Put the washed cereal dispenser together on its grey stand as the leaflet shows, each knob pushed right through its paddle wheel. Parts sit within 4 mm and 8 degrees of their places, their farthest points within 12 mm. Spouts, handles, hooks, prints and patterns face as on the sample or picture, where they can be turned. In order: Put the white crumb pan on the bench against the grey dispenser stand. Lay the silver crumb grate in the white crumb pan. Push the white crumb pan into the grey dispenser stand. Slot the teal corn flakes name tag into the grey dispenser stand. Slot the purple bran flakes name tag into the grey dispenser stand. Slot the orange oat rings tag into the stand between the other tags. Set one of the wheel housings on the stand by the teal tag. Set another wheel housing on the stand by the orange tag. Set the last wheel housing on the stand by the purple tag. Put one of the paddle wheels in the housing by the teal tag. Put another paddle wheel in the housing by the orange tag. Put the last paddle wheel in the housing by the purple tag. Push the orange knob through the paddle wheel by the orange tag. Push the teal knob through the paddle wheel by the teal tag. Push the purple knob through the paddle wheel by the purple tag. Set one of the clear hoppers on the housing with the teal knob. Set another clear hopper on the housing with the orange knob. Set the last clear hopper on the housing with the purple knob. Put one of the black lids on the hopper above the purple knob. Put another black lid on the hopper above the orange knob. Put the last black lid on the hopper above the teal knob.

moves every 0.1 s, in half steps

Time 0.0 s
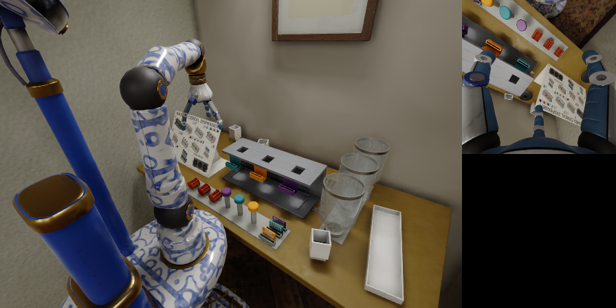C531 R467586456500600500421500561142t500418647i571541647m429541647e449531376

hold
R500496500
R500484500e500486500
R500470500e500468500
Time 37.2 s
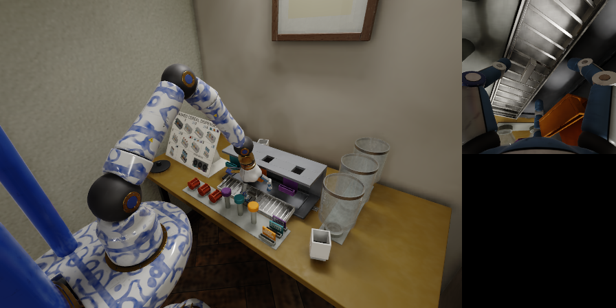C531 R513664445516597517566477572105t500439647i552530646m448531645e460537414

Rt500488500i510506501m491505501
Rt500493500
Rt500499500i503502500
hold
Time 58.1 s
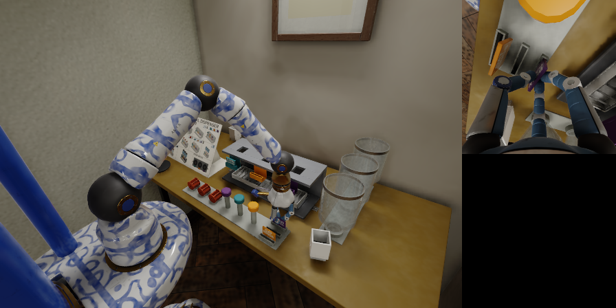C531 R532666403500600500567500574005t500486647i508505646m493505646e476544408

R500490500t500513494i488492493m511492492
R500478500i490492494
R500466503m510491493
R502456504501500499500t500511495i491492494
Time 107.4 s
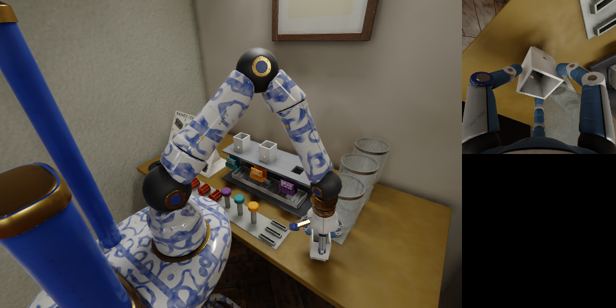C531 R559658372511599511527486595064t500461646i535520647m465520647e512528387

Rt500504500i500501500m500500499
Rt500504501m500501500
Rt500502500i495498499m505498499
Rt500506498i488493497m513493497
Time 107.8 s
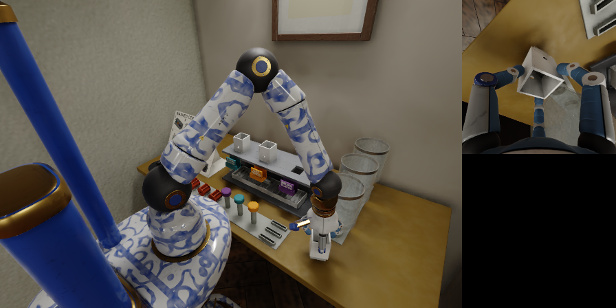C531 R559658372511599511527486595062t500465647i536521647m465520647e512528387

Rt500510496i482489494m519489494
R500498500t500512496i481490494m519489494
R499488499
R496474499i482492495m518491495
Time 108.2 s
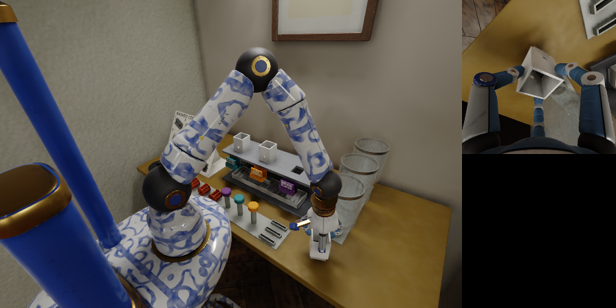C531 R559657372511599511527486595058t500465646i534518646m467518646e511528387

R484456496500496500500
R470440496500490497500m518492495
R453428508498478496500e428442492
R443422525498468496500
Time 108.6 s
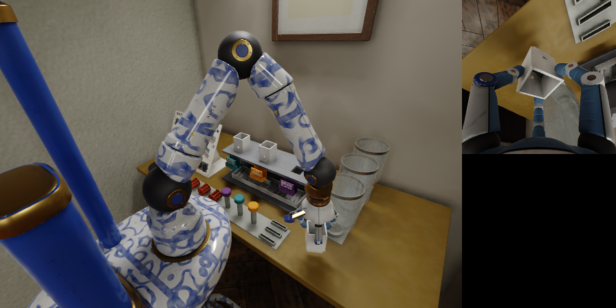C531 R552645372512599512519486597058t500465646i534518646m467518646e500518385

R451422548497464497500
R469426564497464497500
R487436571497462497500
R499444571497462497500
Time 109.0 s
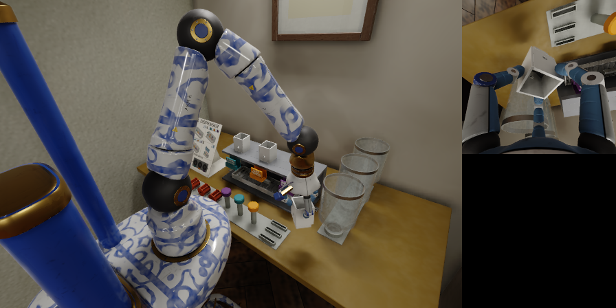C531 R545629385512598513491488599058t500465646i534518646m467518646e482508383

R504446573496462499500
R507446579497462497500i481493495
R510444585497462497500e476498513
R512446589497464497500e482504522
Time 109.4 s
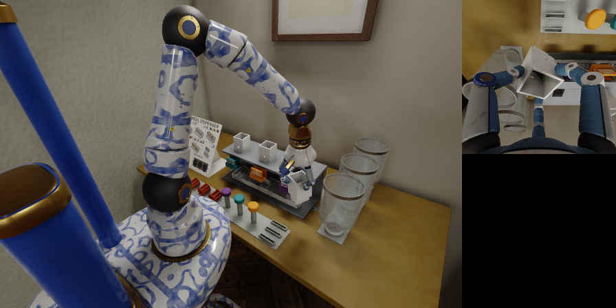C531 R546617401510599513463491593058t500466646i534518646m467518646e476506384

R515456597498464496500
R519466601498464496500
R522482599498464496500m519492494
R522496596498466496500
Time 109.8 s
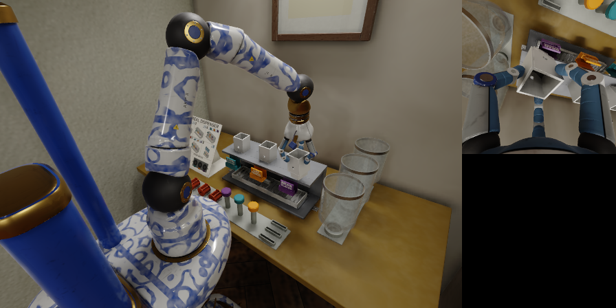C531 R550609423509599513439495579057t500466646i534519646m467518646e476510392

R519508582498470496500
R514516563500474497500
R511518544501484499500
R506516528
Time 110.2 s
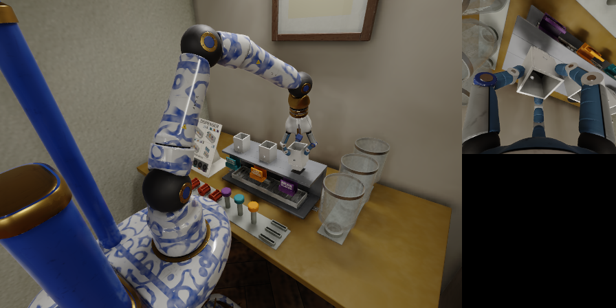C531 R554612438508599513426497567057t500466646i534519646m467518646e481516400

R503508514
hold
hold
Ri481493495m519493494
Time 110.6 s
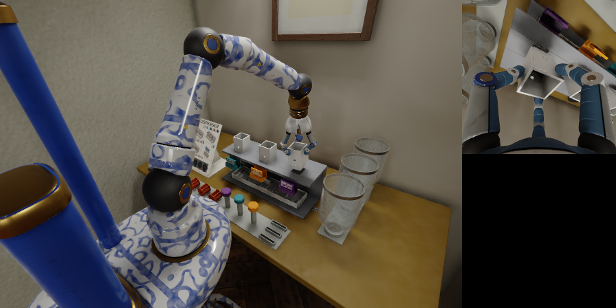C531 R554613439508599513425497567057t500466646i534519646m467518646e482517401

hold
hold
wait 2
R500508500e497504509
R500516500
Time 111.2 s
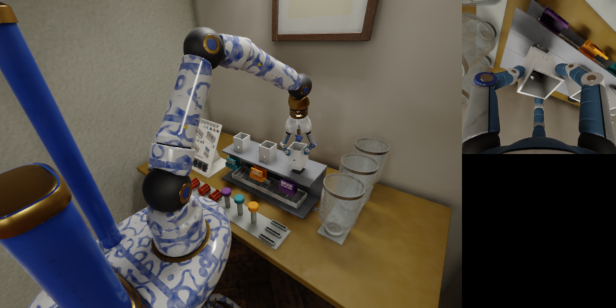C531 R554614439508599514425497567057t500466646i534519646m468519646e482517401

R503518500
R501514499
R493510499
R490506499
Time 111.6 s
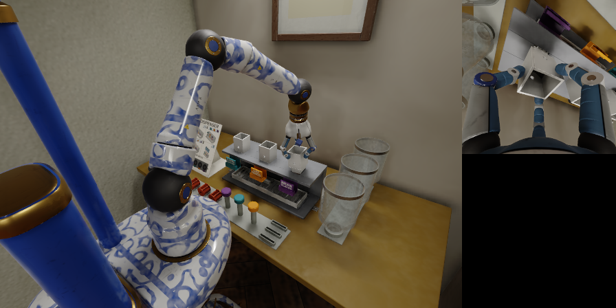C531 R554617439508599514425497567057t500466646i534519646m468519646e482518402

R499506499500500508500
R511508500500500517500
R517514500502500518500i480494494m519493494
R516518498502500516500
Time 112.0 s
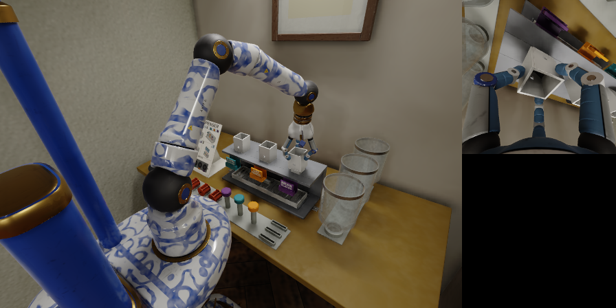C531 R555620439499599514426490567057t500466646i534519646m468519646e488521403

R510516498502500510500
R506514500
R500508500
R500502500
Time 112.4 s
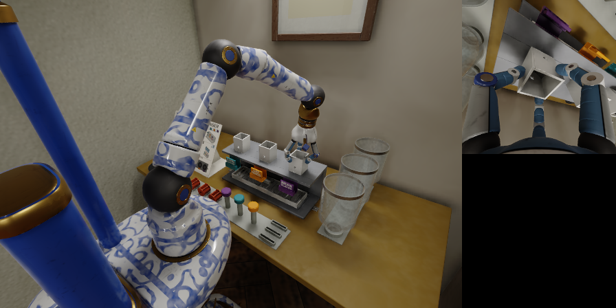C531 R556623439495599515427486567057t500467646i534519646m467519646e491524404

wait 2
Rt500507498i485495496m515495496
R500496500t500502499i495498499m505498499
Rt500499500i501500500m499500500
Rt500499500i501501500m499500500
